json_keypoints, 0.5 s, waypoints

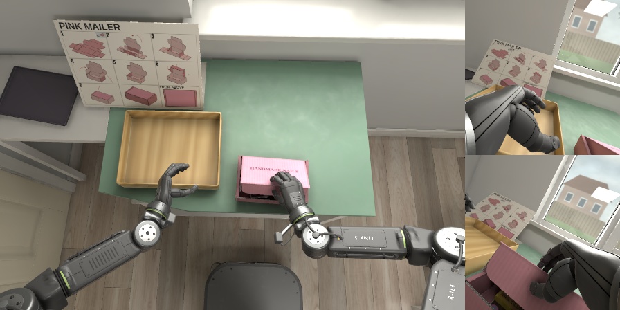R 457 -17 917, 41 37 -84, 88 11 47, 23, tips 13 22 103, 17 57 105, 3 57 105, -10 58 102, -23 54 92. L 470 223 942, 45 -73 -51, -88 -47 -11, 50, tips 13 -8 105, 18 -71 105, 3 -71 105, -11 -72 102, -23 -73 92. Base. Camera 277 93 1829, 28 1 -96, 3 -100 0
{"right": {"points": [408.7, -60.9, 1017.3, 438.7, -19.0, 906.9, 475.9, -14.5, 926.9], "thumb": [13.4, 21.9, 103.4], "index": [17.5, 56.7, 104.9], "middle": [3.4, 57.4, 104.9], "ring": [-10.3, 57.8, 102.2], "little": [-23.0, 53.8, 91.5]}, "left": {"points": [416.0, 311.1, 1003.3, 439.2, 207.0, 938.0, 501.0, 239.7, 945.7], "thumb": [13.1, -7.8, 104.5], "index": [17.7, -70.6, 105.3], "middle": [3.0, -70.8, 104.9], "ring": [-10.6, -71.6, 101.8], "little": [-22.8, -72.9, 92.0]}, "base": [0.0, 0.0, 0.000]}

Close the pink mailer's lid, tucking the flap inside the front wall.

{"right": {"points": [400.6, -57.1, 1001.9, 435.7, -17.4, 892.0, 473.1, -11.2, 915.1], "thumb": [12.5, 20.4, 104.4], "index": [17.4, 57.1, 104.7], "middle": [3.5, 56.4, 104.4], "ring": [-10.3, 58.1, 102.2], "little": [-23.0, 53.6, 91.5]}, "left": {"points": [416.3, 311.2, 1003.1, 439.6, 207.1, 937.8, 501.2, 239.8, 945.5], "thumb": [13.0, -8.1, 104.5], "index": [17.8, -70.5, 105.3], "middle": [3.5, -71.2, 104.9], "little": [-22.9, -73.2, 91.9]}}
